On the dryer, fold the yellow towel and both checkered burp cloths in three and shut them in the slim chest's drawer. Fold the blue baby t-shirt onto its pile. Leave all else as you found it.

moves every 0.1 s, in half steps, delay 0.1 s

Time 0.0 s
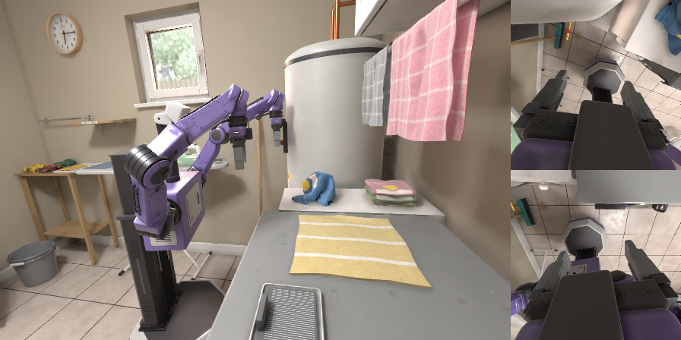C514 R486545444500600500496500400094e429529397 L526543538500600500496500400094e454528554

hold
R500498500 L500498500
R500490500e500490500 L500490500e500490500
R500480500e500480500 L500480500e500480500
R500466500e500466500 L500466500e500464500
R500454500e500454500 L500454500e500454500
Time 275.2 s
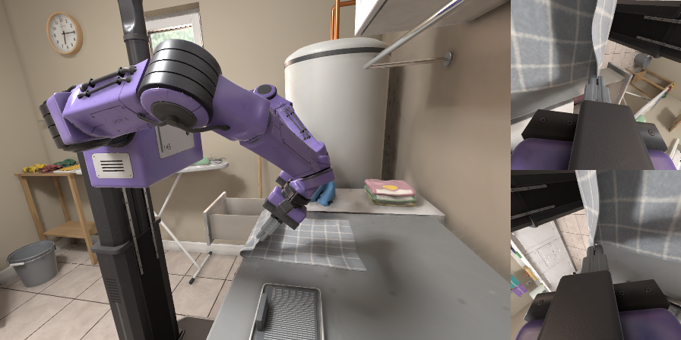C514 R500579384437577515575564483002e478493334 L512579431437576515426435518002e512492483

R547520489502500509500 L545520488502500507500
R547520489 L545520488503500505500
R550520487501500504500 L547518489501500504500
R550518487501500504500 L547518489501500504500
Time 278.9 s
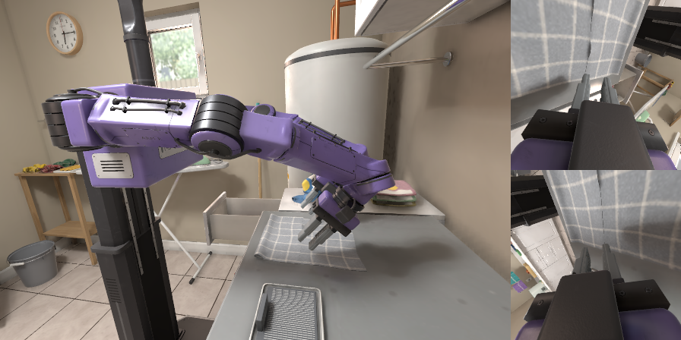C514 R526580377439578514576562482023e484504352 L537580425439578515424437518022e508507464

R536484490491500466500 L540484491491500466500
R546486486490500462500e489450466 L549486489489502459500
R552490486489500457500e489456468 L554490486488502457500e511442534
R557494483489500457500 L558494486488502457500e507454527
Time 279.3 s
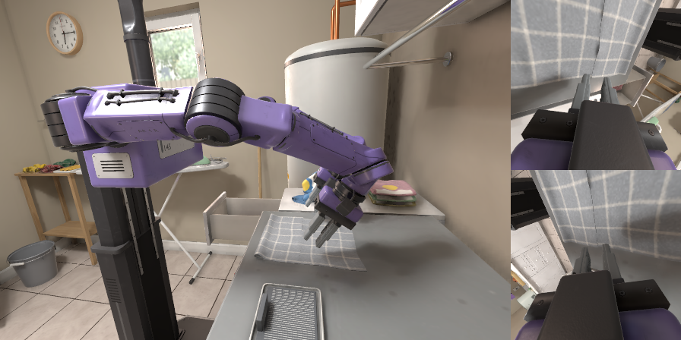C514 R532578375454588511586547480023e483497348 L544578424454588512414453521022e510498468

R561498484490500455500 L561498484488500457500e505462526
R561504482490500455500 L565502485488500457500
R563510483490500455500 L567508486488500455500
R566524480488500455500 L569524485490500455500
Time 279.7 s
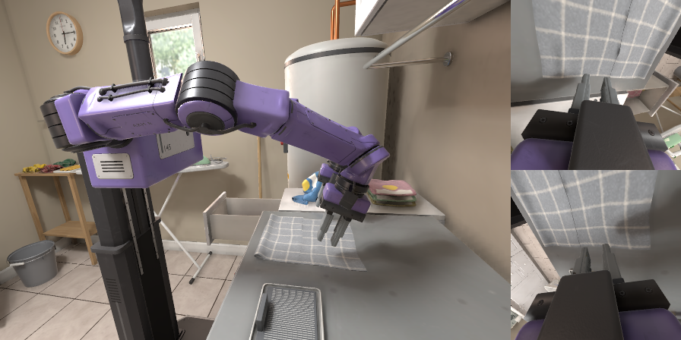C514 R540578374472596506593528478023e482493345 L552578422472596507407471523022e510493471

R568538480489500457500 L567538484489500457500
R561544482490500462500 L563546485490500462500
R552542486492500469500 L551542488492500469500
R534530491 L534530491
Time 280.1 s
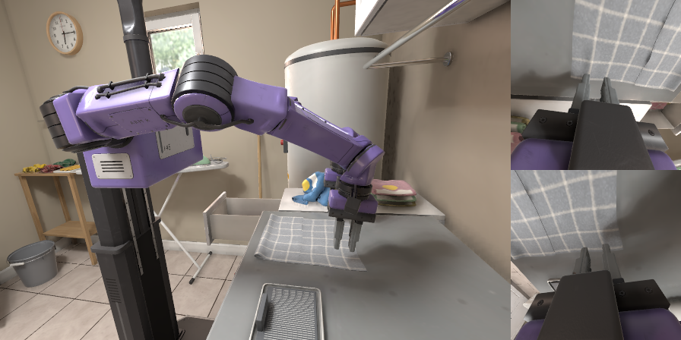C514 R550583371493600501597507477023e482493345 L561583420493600502403493524022e510493471

L518518495497500489500
R507508498
R502502499499500498500
L500500500
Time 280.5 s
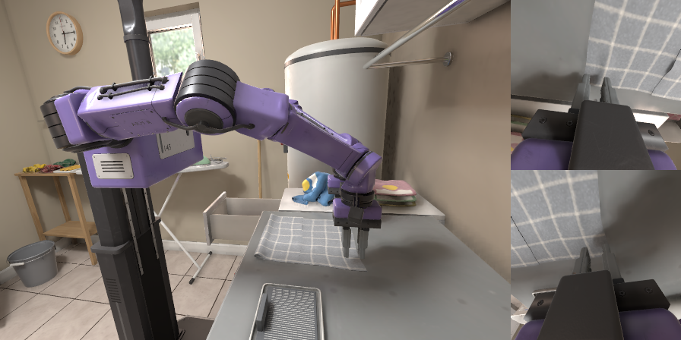C514 R553586370500600500597500477023e482494345 L565586419499600500403499524022e510494470

hold
R500500500 L500500500500500500503
R500504500 L500504500
R501508498500498500503 L500508500
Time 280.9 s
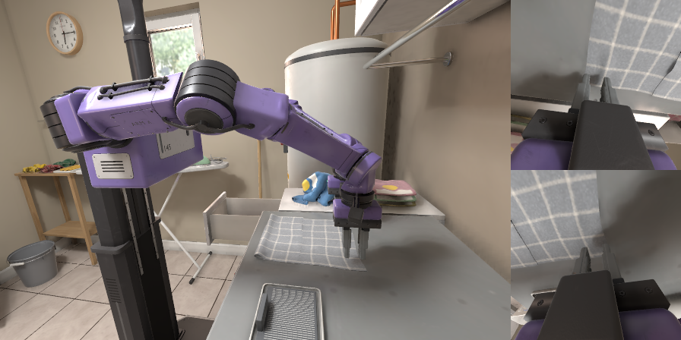C514 R553586370500600500597500477023e482494345 L565586419500600500403500524025e510494471

R499516496500496500500 L502514501
R500520494500494500500 L502520501
R500524494500494500500 L502524501
R500526494500494500500 L502526501
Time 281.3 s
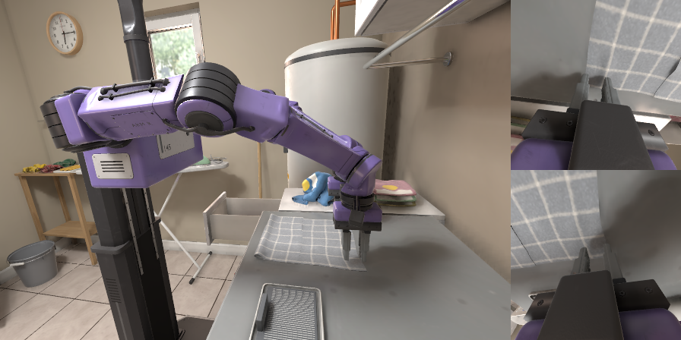C514 R553588369500600499598500479026e482495345 L565588419499600500403499524025e510496470

R501524496500494500500 L502522501
R501518496 L502518501
L502512501
R501506498
